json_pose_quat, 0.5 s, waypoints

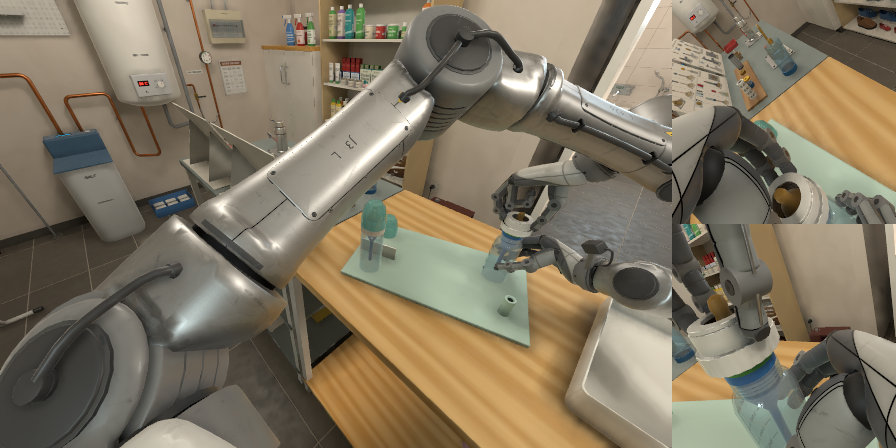R 723 62 79, -13 80 -58, 99 17 2, 47, tips 13 19 134, 25 82 135, 7 83 135, -11 80 131. L 724 64 188, 0 0 -100, -18 -98 1, 42, tips 14 -20 134, 26 -78 135, 6 -78 135, -11 -47 60. Base. Camera 123 57 500, 61 54 -58, 66 -75 0
{"right": {"position": [0.723, 0.062, 0.079], "rotation": [0.344, -0.570, -0.682, -0.301], "gripper": 0.047, "thumb": [0.013, 0.019, 0.134], "index": [0.025, 0.082, 0.135], "middle": [0.007, 0.083, 0.135], "ring": [-0.011, 0.080, 0.131]}, "left": {"position": [0.724, 0.064, 0.188], "rotation": [0.002, 0.996, -0.089, -0.002], "gripper": 0.042, "thumb": [0.014, -0.020, 0.134], "index": [0.026, -0.078, 0.135], "middle": [0.006, -0.078, 0.135], "ring": [-0.011, -0.047, 0.060]}, "base": [0.000, 0.000, 0.000]}

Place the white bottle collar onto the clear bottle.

{"right": {"position": [0.723, 0.062, 0.077], "rotation": [0.343, -0.570, -0.683, -0.301], "gripper": 0.033, "thumb": [0.014, 0.055, 0.124], "index": [0.023, 0.062, 0.130], "middle": [0.006, 0.070, 0.132], "ring": [-0.011, 0.075, 0.130]}, "left": {"position": [0.724, 0.064, 0.176], "gripper": 0.027, "thumb": [0.016, -0.055, 0.123], "index": [0.024, -0.060, 0.130], "middle": [0.006, -0.062, 0.130]}}
